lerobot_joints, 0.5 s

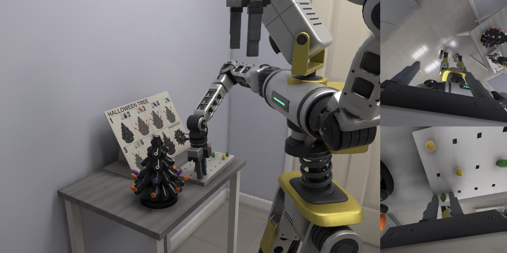R joints 82 81 -120 123 -107 60 -99, 266 -330 39, -9 7 -99, -60 -80 0, 26. L joints -8 146 56 89 -28 113 -133, 280 195 591, 0 0 -100, 0 -100 0, 110. Torso joints 466. Base. Camera 480 864 669, -13 -93 -34, -99 14 0
{"right_j1.pos": 82.0, "right_j2.pos": 81.3, "right_j3.pos": -120.5, "right_j4.pos": 122.6, "right_j5.pos": -106.5, "right_j6.pos": 59.9, "right_j7.pos": -98.6, "right_grip.pos": 24, "left_j1.pos": -8.2, "left_j2.pos": 145.6, "left_j3.pos": 55.6, "left_j4.pos": 89.2, "left_j5.pos": -28.2, "left_j6.pos": 113.1, "left_j7.pos": -133.0, "left_grip.pos": 100, "t1.pos": 465.6, "forward.pos": 0.0, "left.pos": 0.0, "turn_left.pos": 0.0}

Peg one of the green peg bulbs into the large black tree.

{"right_j1.pos": 81.8, "right_j2.pos": 81.2, "right_j3.pos": -120.5, "right_j4.pos": 122.5, "right_j5.pos": -106.7, "right_j6.pos": 59.6, "right_j7.pos": -98.6, "right_grip.pos": 0, "left_j1.pos": -8.2, "left_j2.pos": 145.6, "left_j3.pos": 55.6, "left_j4.pos": 89.2, "left_j5.pos": -28.2, "left_j6.pos": 113.1, "left_j7.pos": -133.0, "left_grip.pos": 100, "t1.pos": 465.6, "forward.pos": 0.0, "left.pos": 0.0, "turn_left.pos": 0.0}
